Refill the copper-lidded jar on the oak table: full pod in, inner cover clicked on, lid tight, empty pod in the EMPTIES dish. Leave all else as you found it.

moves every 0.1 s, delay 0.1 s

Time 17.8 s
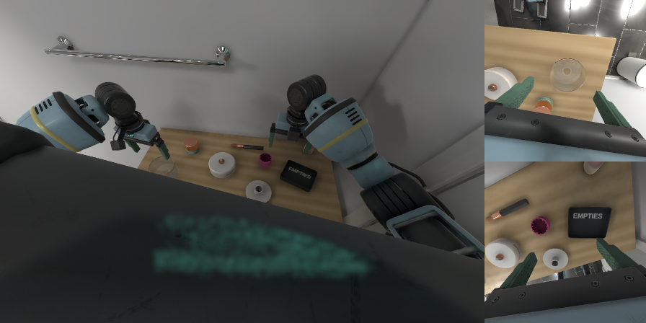C553 R538617350500600500596500473110e578583286 L419620346500600500403500526110e370569287 E516554

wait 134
B500503502
B501507504
B501511506
B501515508
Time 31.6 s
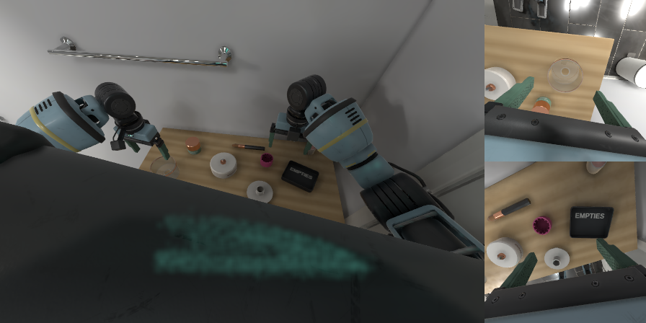C553 R536617351500600500597500474110e576583287 L417619347500600501403499525110e367569287 E516554

B502520510
B502523512
B503526514
B503529515
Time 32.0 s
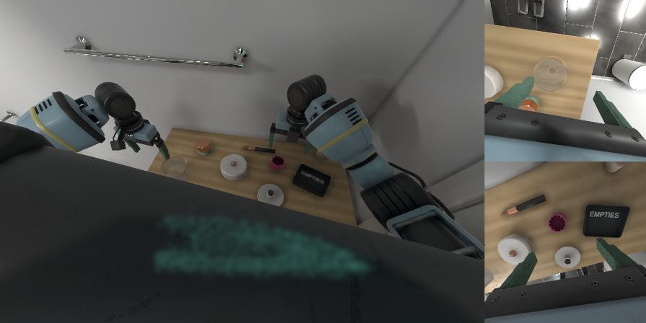C555 R534619349500600500596500473110e573584285 L414621346500600501403500526110e365571287 E516554

B503531516
B503534518
B503536519
B503537520
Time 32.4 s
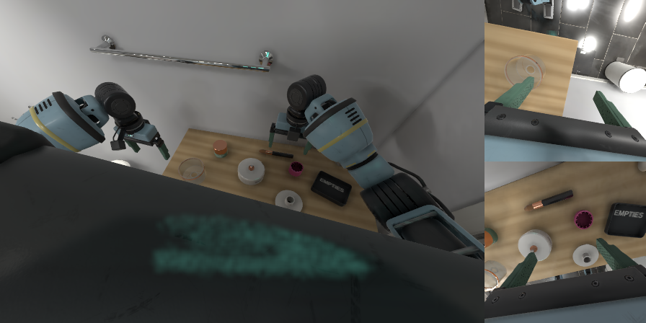C554 R533617347500600500596500473110e572582283 L413619344500600501404500527110e364569285 E516554

B503538520
B503539521
B503539521
B503538521
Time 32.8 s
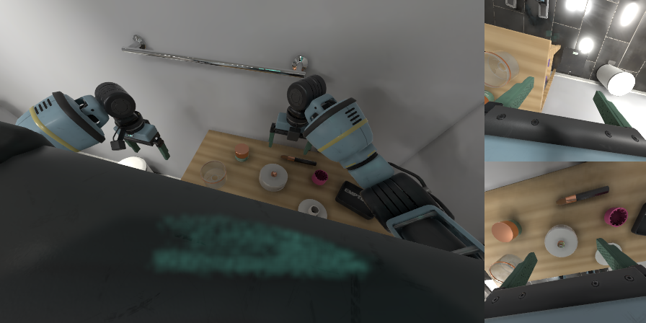C554 R532621351500600500596500474110e572586288 L413623347500600500403500526110e364573288 E516554

B503538520
B503537519
B503535518
B503533518
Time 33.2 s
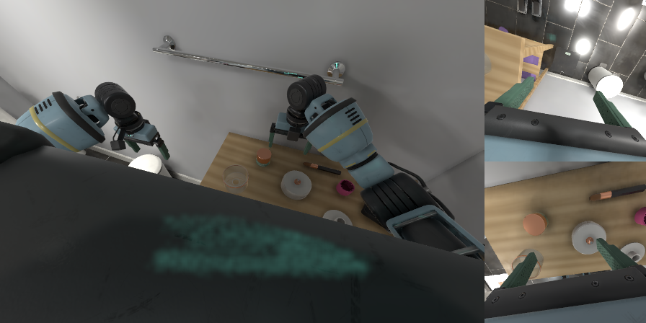C554 R535618351500600500596500473110e575584287 L415621347500600500403500526110e366570288 E516554

B503530517
B503527515
B502525513
B502522511
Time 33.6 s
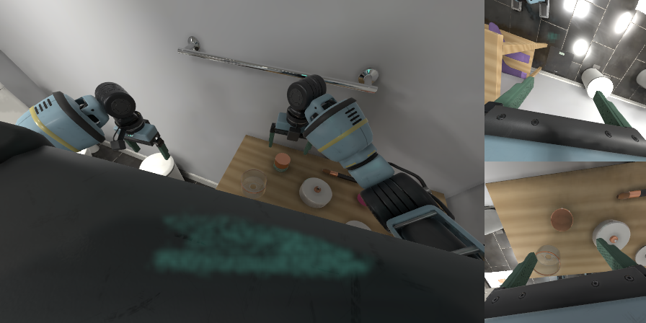C554 R537618351500600500597500474110e577584287 L418621346500600500403500525110e369571286 E516554

B501518509
B501513507
B501509505
B501505503
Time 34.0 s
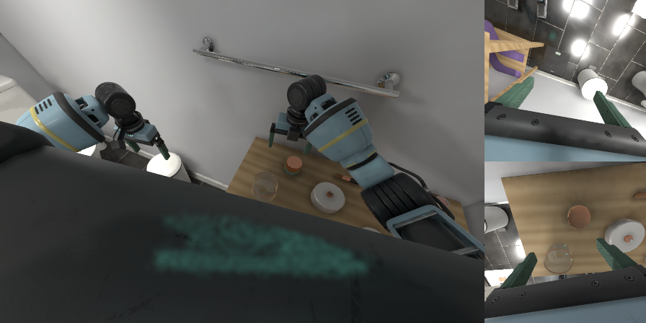C553 R537617348500600500596500472110e575582283 L417620346500600500404500528110e367569288 E516554

hold
hold
hold
hold
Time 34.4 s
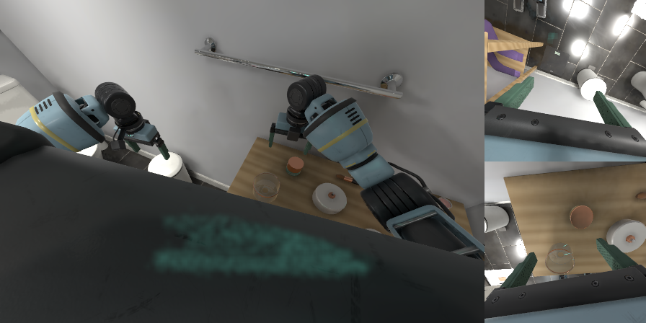C555 R536618344500600500596500471110e574584279 L417621344500600500404500529110e366571286 E516554

hold
hold
R500506499499500500500e498507500 L500505499499500500500
R499517498498500500500e495523501 L500514498498500500500e499507502
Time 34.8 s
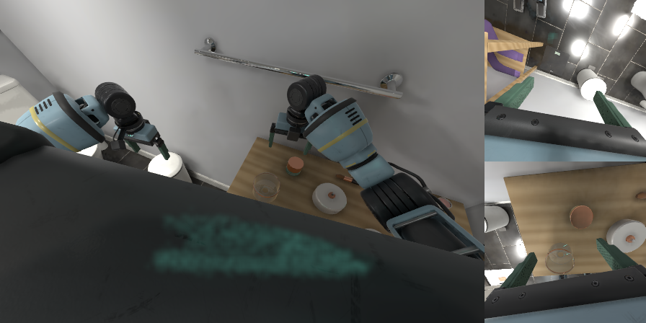C555 R536619344500600500596500471110e573585279 L417622344500600500404500529110e366571286 E516554

R499527498498500501500e494539503 L499524497498500501500e497511504
R499527499e497543505 L499526499e495511505
R500519501e506533508 L500520502e494509504
R501511502502500499500e513522512 L500514502502500499500e494505504
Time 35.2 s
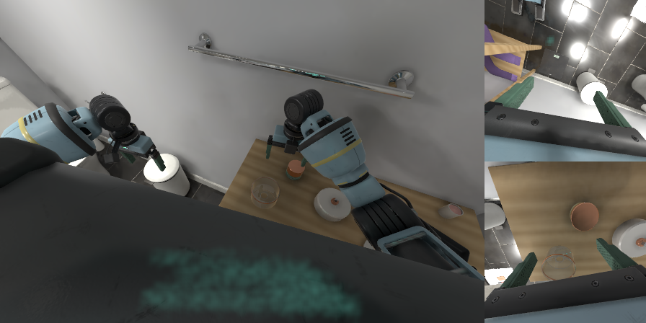C554 R537624342499600498596501473110e576594281 L418626339499600498403499526110e368569282 E516554

R501503503502500499500e514513512 L501506502502500499500e494501503
R500496502502500499500e508503508 L501498502502500499500
hold
R500499500
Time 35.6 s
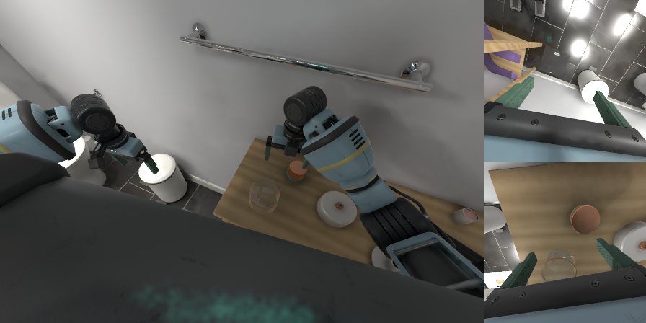C555 R534614333500600501596500472110e576587274 L415616331500600501404499527110e362559275 E516554

hold
hold
hold
hold
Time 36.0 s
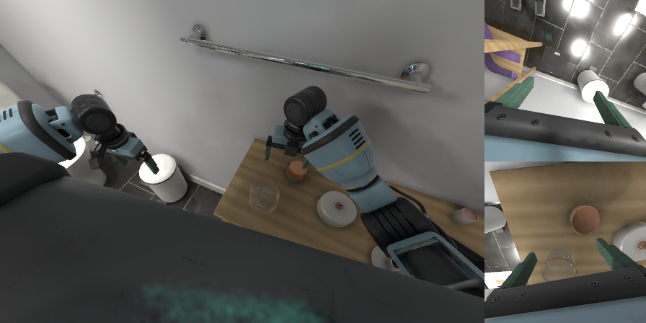C554 R535615333500600500596500472110e576588274 L415618331500600501404500527110e362560275 E516554

hold
hold
hold
hold
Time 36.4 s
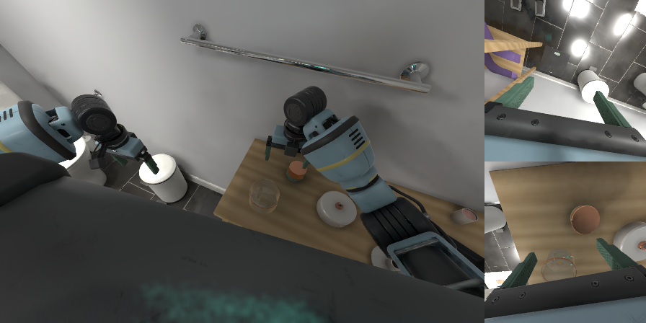C554 R535615333500600500596500472110e576588274 L415618331500600501404500527110e362560275 E516554

hold
E494500
E472499
E440497
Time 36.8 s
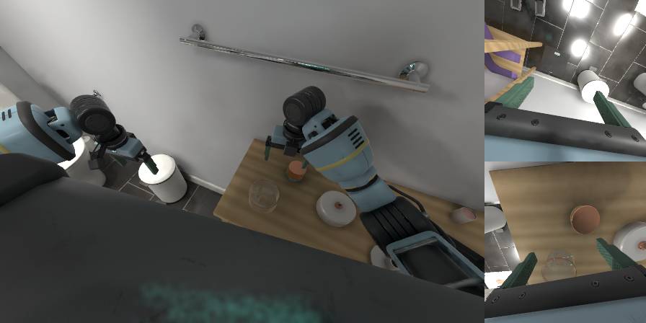C554 R534615333500600500596500472110e576588274 L415618331500600501404500527110e362560274 E514554

E406495
E382494
E374493
E382494
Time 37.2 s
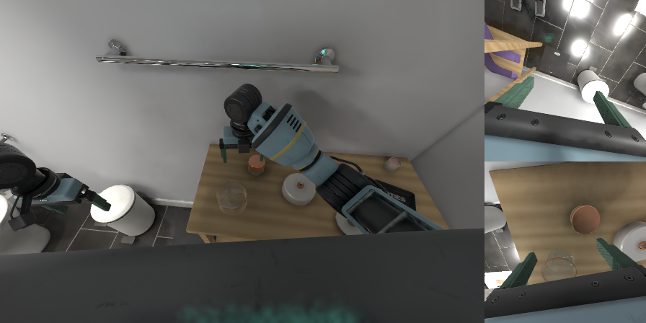C553 R504613336500600500600500505110e563586294 L392615295500600500400500494110e360557225 E489553

E407495
E442497
hold
hold
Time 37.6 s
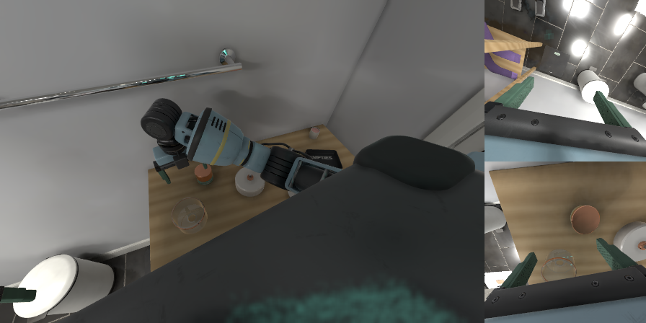C552 R457617329500600500588500548110e529590316 L375620243499600500413500451110e377562165 E471552

hold
hold
hold
hold
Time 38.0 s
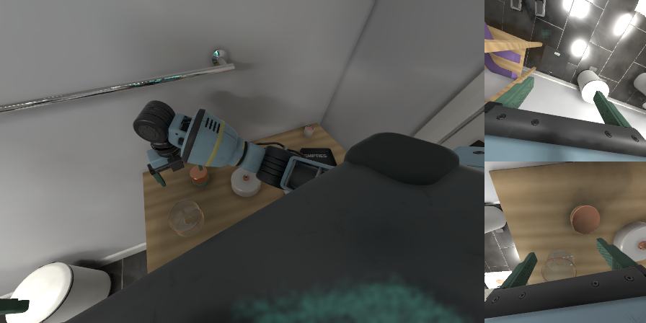C551 R454617327500600500586500551110e526590317 L374620238499600500415500448110e379562161 E470552

hold
hold
hold
hold
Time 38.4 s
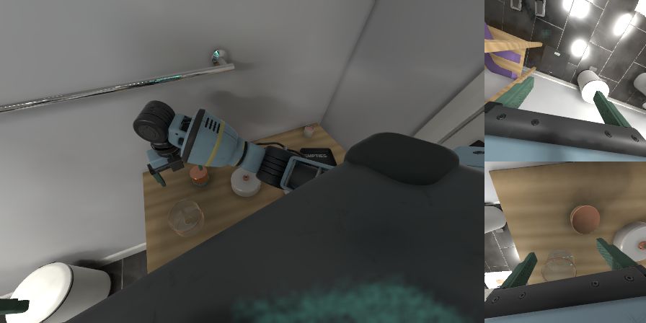C551 R454617327500600500586500551110e526590317 L374620238499600500415500448110e379562161 E470552

hold
hold
hold
hold
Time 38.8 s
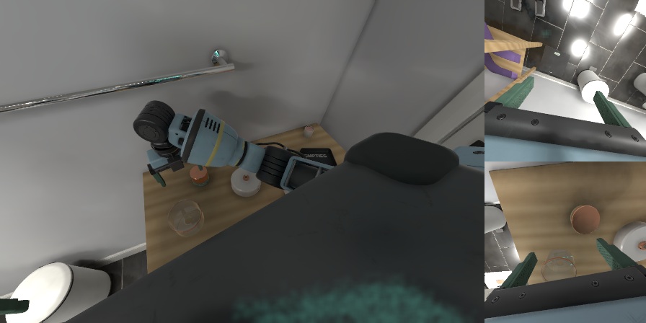C551 R454617327500600500586500551110e526590317 L374620238499600500415500448110e380562161 E470552

hold
hold
hold
hold
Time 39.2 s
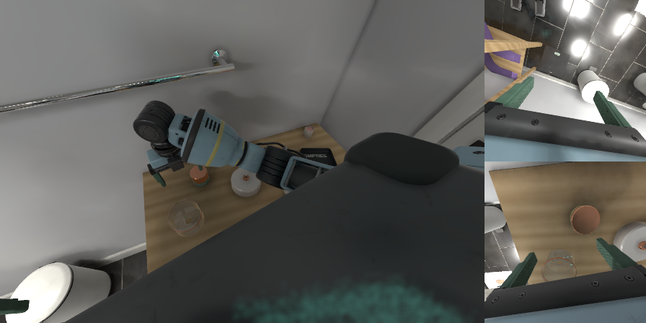C551 R454617327500600500586500551110e526590317 L374620238499600500415500448110e380562161 E470552

hold
hold
hold
hold
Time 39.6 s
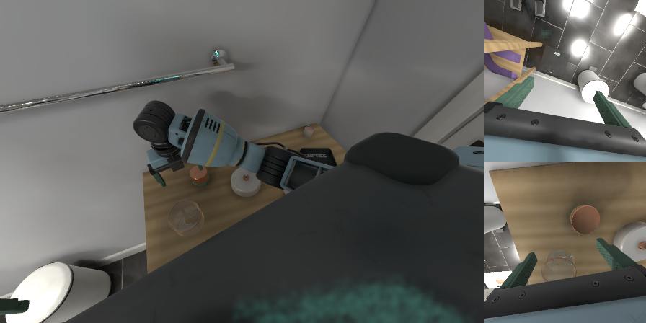C551 R454617327500600500586500551110e526590317 L374620238499600500415500448110e380562161 E470552

hold
hold
hold
hold
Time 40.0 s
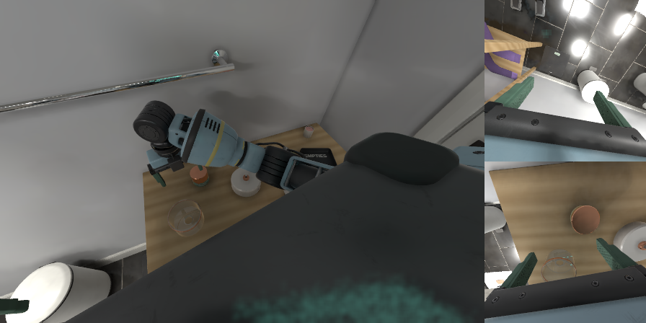C551 R454617327500600500586500551110e526590317 L374620238499600500415500448110e380562161 E470552

hold
hold
hold
hold
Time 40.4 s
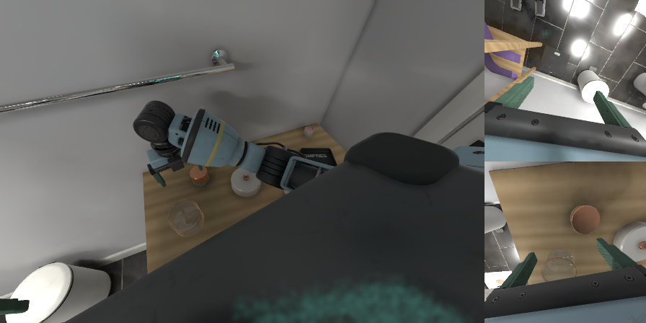C551 R454617327500600500586500551110e526590317 L374620238499600500415500448110e380562161 E470552

hold
hold
hold
hold
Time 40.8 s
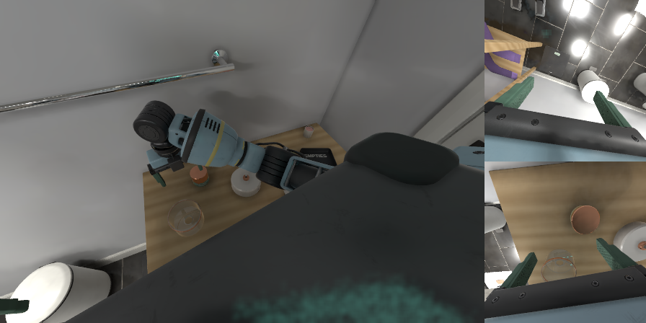C551 R454617327500600500586500551110e526590317 L374620238499600500415500448110e380562161 E470552

hold
hold
hold
hold
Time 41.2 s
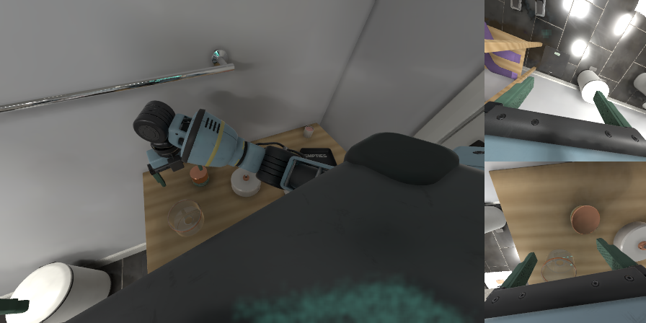C551 R454617327500600500586500551110e526590317 L374620238499600500415500448110e380562161 E470552

hold
hold
hold
hold
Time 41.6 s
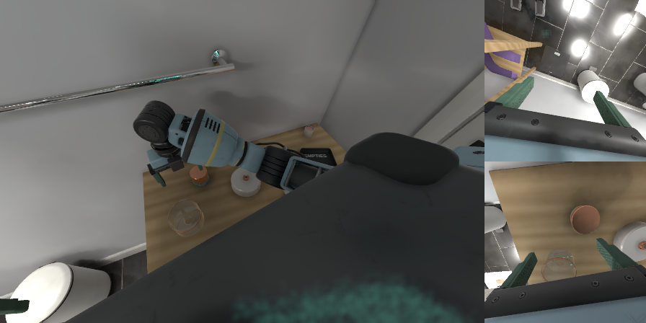C551 R454617327500600500586500551110e526590317 L374620238499600500415500448110e380562161 E470552

hold
hold
hold
hold
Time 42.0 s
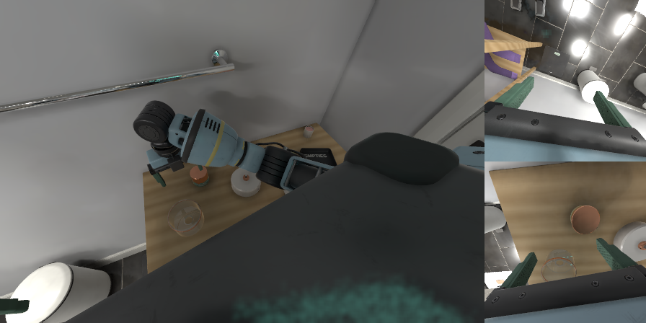C551 R454617327500600500586500551110e526590317 L374620238499600500415500448110e380562161 E470552

hold
hold
hold
hold
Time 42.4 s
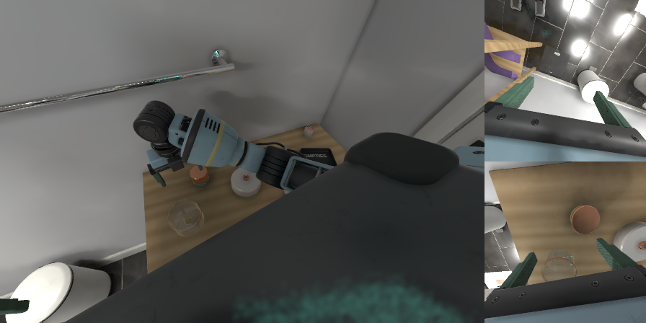C551 R454617327500600500586500551110e526590317 L374620238499600500415500448110e380562161 E470552

hold
hold
hold
hold
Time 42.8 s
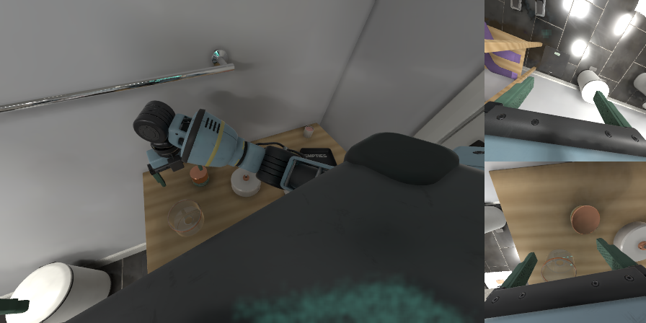C551 R454617327500600500586500551110e526590317 L374620238499600500415500448110e380562161 E470552

hold
hold
hold
hold
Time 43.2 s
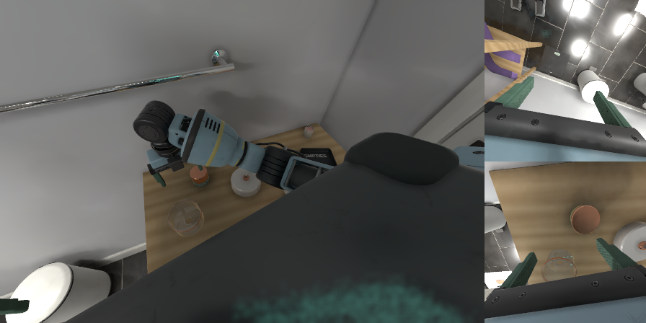C551 R454617327500600500586500551110e526590317 L374620238499600500415500448110e380562161 E470552

hold
hold
hold
hold
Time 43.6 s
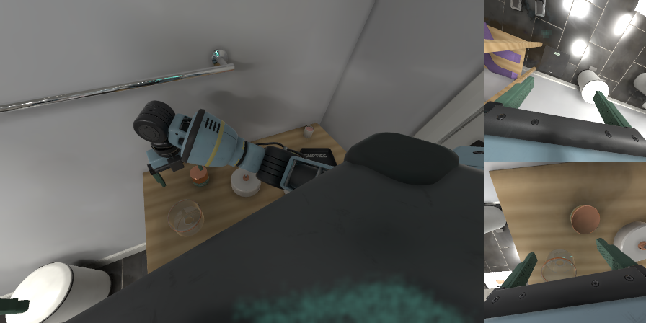C551 R454617327500600500586500551110e526590317 L374620238499600500415500448110e380562161 E470552

hold
hold
hold
hold
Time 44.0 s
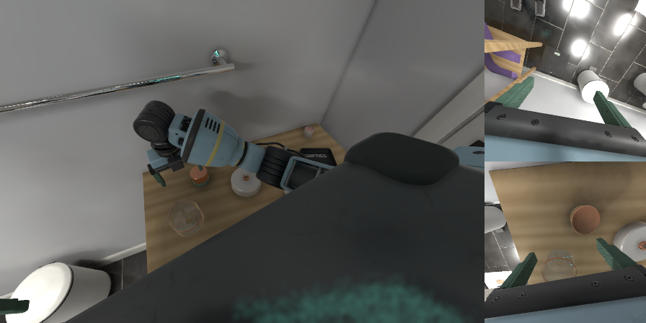C551 R454617327500600500586500551110e526590317 L374620238499600500415500448110e380562161 E470552

hold
hold
hold
hold
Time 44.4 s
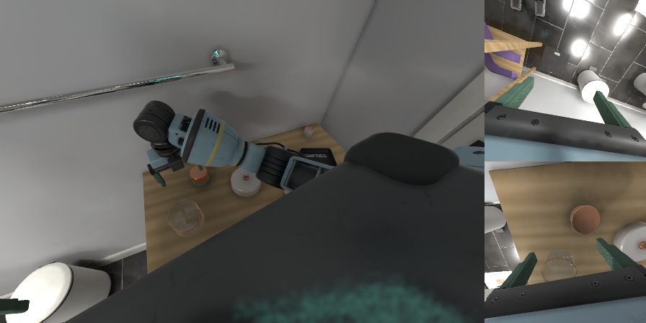C551 R454617327500600500586500551110e526590317 L374620238499600500415500448110e380562161 E470552

hold
hold
hold
hold
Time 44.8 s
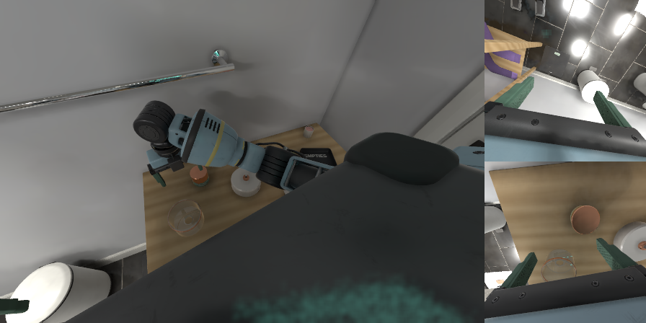C551 R454617327500600500586500551110e526590317 L374620238499600500415500448110e380562161 E470552

hold
hold
hold
hold
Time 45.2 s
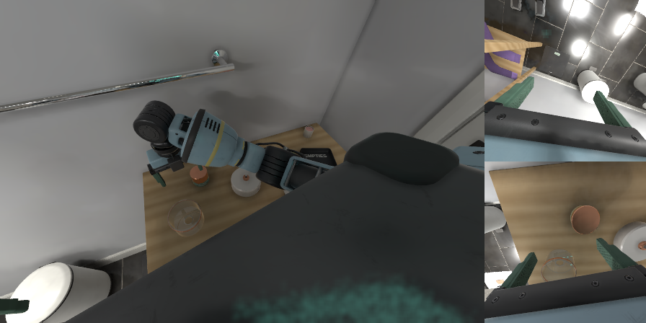C551 R454617327500600500586500551110e526590317 L374620238499600500415500448110e380562161 E470552

hold
hold
hold
hold
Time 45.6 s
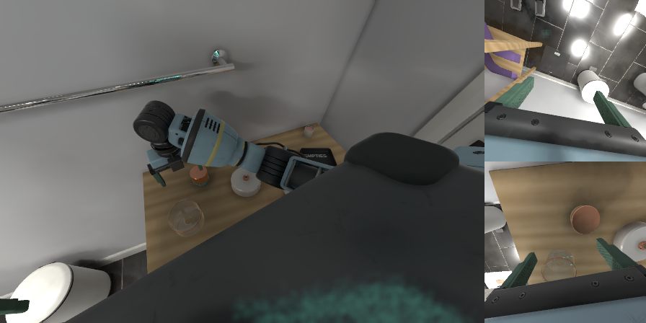C551 R454617327500600500586500551110e526590317 L374620238499600500415500448110e380562161 E470552

hold
hold
hold
hold
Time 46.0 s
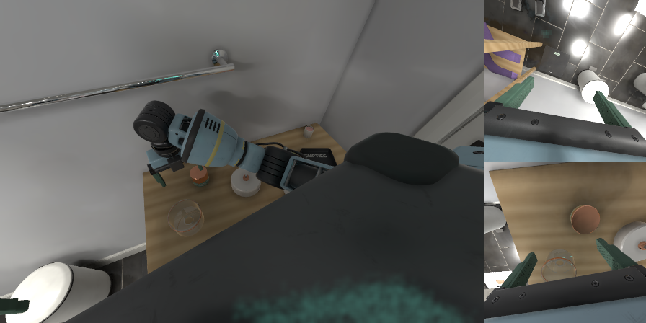C551 R454617327500600500586500551110e526590317 L374620238499600500415500448110e380562161 E470552

hold
hold
R501500500500503500470 L504500506501498498478
R501500501500506500500 L510501513502495496500
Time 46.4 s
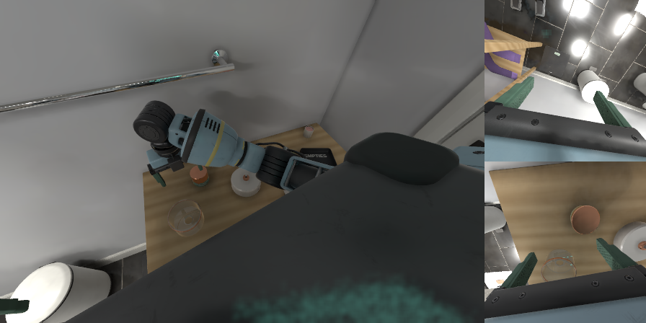C551 R454617327500600500587500550106e526590317 L375620239501600501415501447105e380563161 E470552

R502500501500510500500e502499501 L517501521502490493500
R503500501500513500500 L523501528503487491500
R504500502500514500500e504499503 L526501533503486490500
R504500501500514500500e504500503 L527502533503486489500
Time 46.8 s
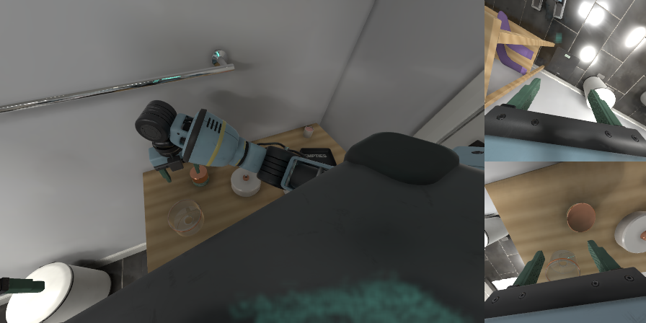C551 R455618327500600500594500534080e527590318 L384621250512599506426513434088e381576170 E470552

R503499502500514500500e504499503 L527501534503485488500
R503500501500514500500 L527501533502485488500
R503500502500514500500e504500502 L527501533501486488500
R503500501500514500500 L527501533501486487500
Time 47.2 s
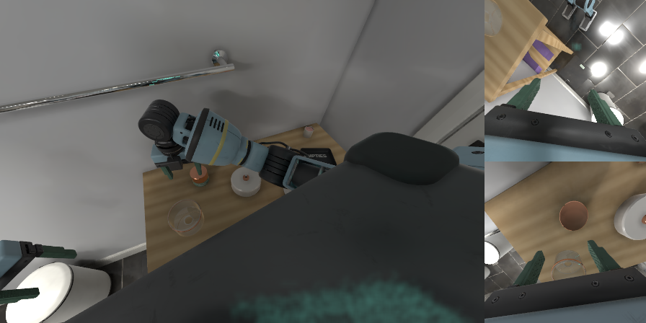C551 R457617328500600500599500514080e528590318 L395621264527595514446527420088e384587182 E470552

R503500502500515500500e504499503 L527500533501486487500
R503500501500514500500 L527500533500487487500
R504499501500514500500e504499503 L527500533499487487500
R504500501500514500500e504500502 L527501533499487487500
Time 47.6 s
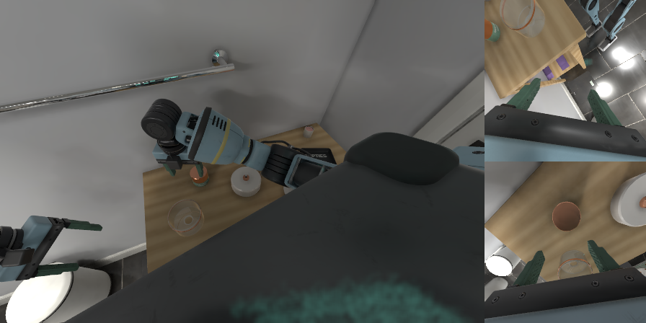C551 R458617329500600500600500492080e530590319 L406621279542588520469535411088e389595194 E470552

R503500502500514500500e504500502 L526500533499487486500
R503500501500514500500 L526500533498488486500
R503500501500514500500e504500502 L526500532497488486500
R503500501500514500500 L526500533497488486500
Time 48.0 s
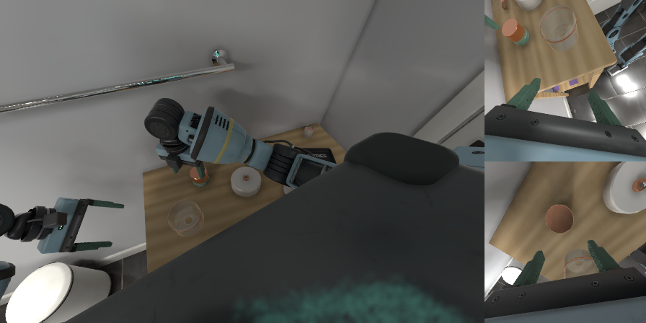C551 R459617329500600500596500472080e531590320 L417621293555579527494536407088e395601205 E470552

R504500502500514500500e504499502 L526500533497489486500
R503500501500514500500e505499502 L526499533497490485500
R503499501500514500500 L526499532496490485500
R503500501500514500500e504500502 L526500532495490485500
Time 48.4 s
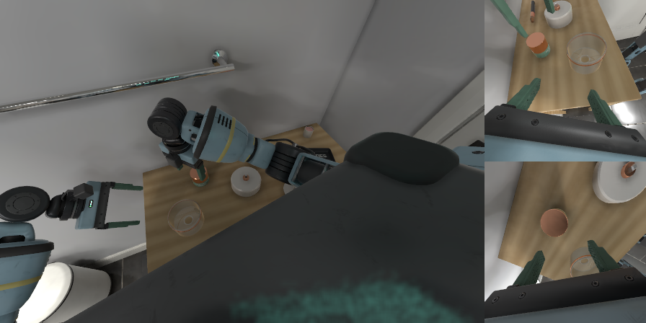C551 R461617330500600500588500452080e532590320 L428621308567567533516530406088e403605216 E470552

R503500501500515500500 L526499533495490485500
R504500502500515500500e504500502 L526499533495491485500
R503500501500514500500e504499502 L525499532494492484500
R503500501500514500500 L525500531494492484500
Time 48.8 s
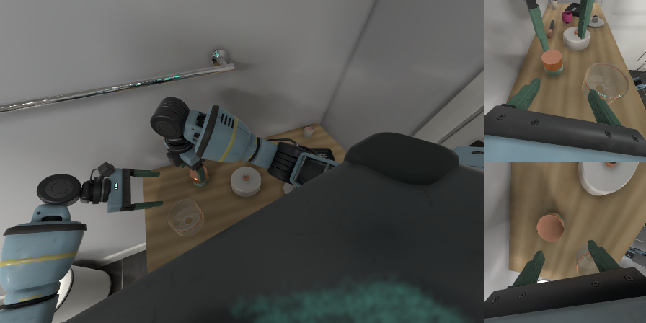C551 R462617330500600500575500434080e534590321 L439621322576553537534516407088e412607227 E470552

R503500501500514500500e504500502 L523502529494493486500
R504500501500514500500 L520506526495494488500
R504499502500514500500e504499502 L517511520496496491500
R503500501500514500500e504499502 L513518514498497494500
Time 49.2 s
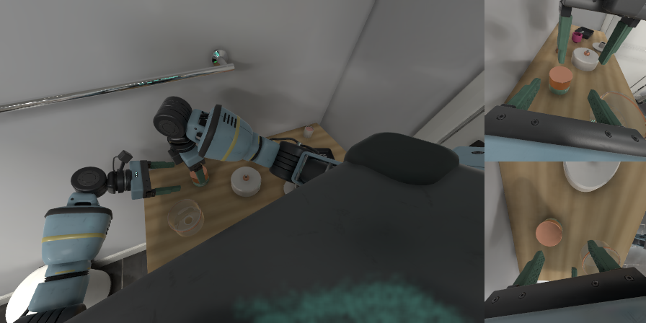C551 R464617331500600500559500420080e535590322 L448624333582541540543502410088e420607235 E470552

R503500501500514500500 L508523508499498497500
R503500501500513500500e503500501 L505527504
R502499501500511500500 L503521502
R502500501500508500500 L502515501
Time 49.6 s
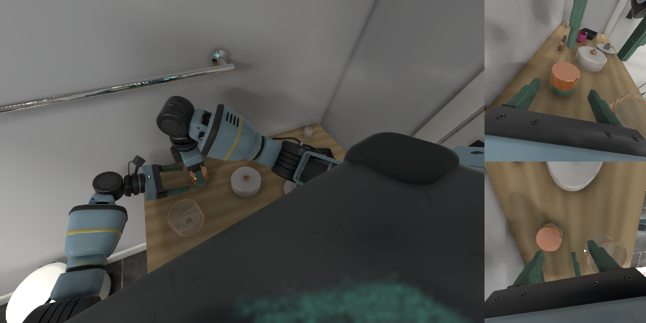C551 R465617331500600500543500410080e536590322 L451633336582539541545500411088e424607238 E470552

R501501500500504500500 L501508500
hold
hold
R500500500500500500500
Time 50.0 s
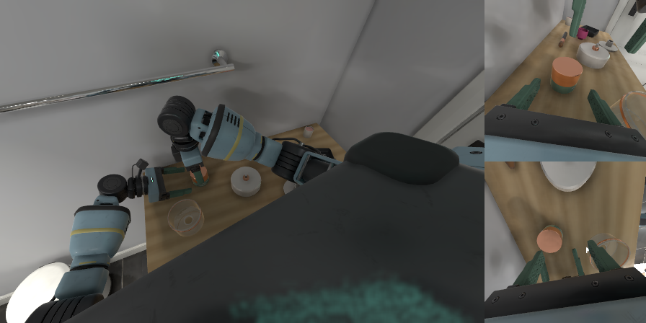C551 R465617332500600500540500408080e536591322 L451635336582539541545500411088e425607238 E470552

hold
hold
hold
hold
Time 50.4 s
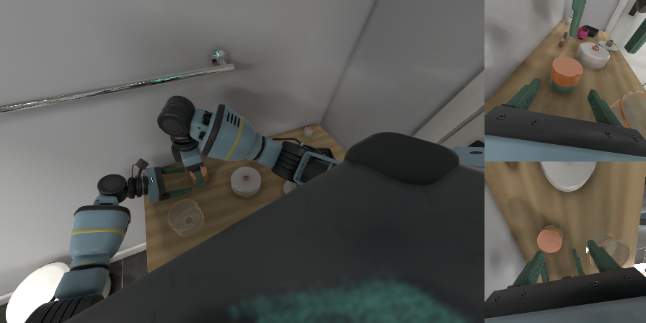C551 R465617332500600500540500408080e536591322 L451635336582539541545500411088e425607238 E470552

hold
hold
hold
hold
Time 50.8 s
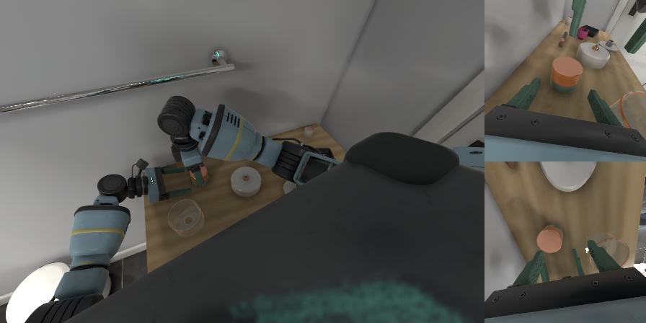C551 R465617331500600500540500408080e536591322 L451635336582539541545500411088e424607238 E470552

hold
hold
hold
hold
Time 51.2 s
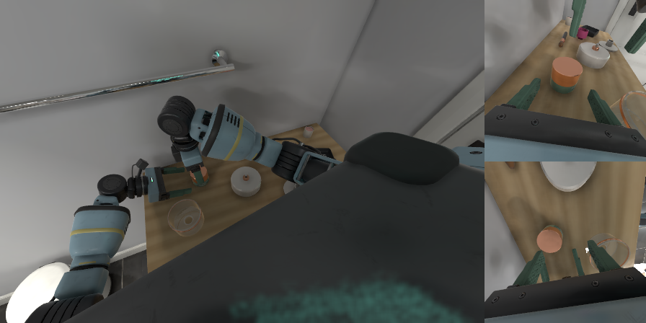C551 R465617331500600500540500408080e536591322 L451635336582539541545500411088e424607238 E470552

hold
hold
hold
hold
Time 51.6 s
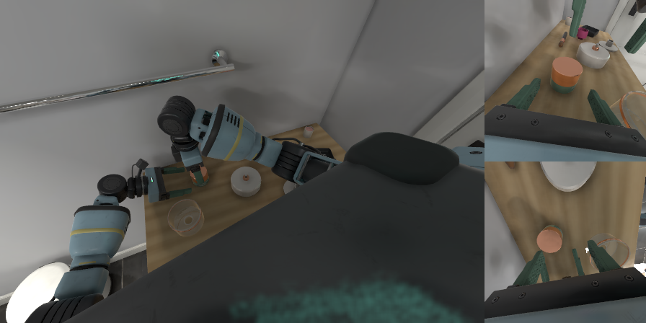C551 R465617332500600500540500408080e536591322 L451635336582539541545500411088e424607238 E470552

hold
hold
hold
hold
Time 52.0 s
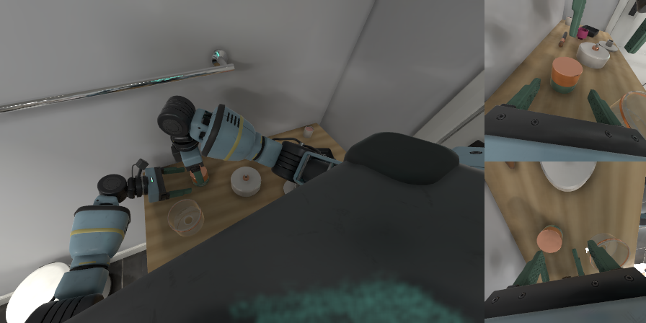C551 R465617332500600500540500408080e536591322 L451635336582539541545500411088e424607238 E470552

hold
hold
R499503502500501500495 L504504502500500500497
R498506505500503500500e501499502 L509507505500500500497
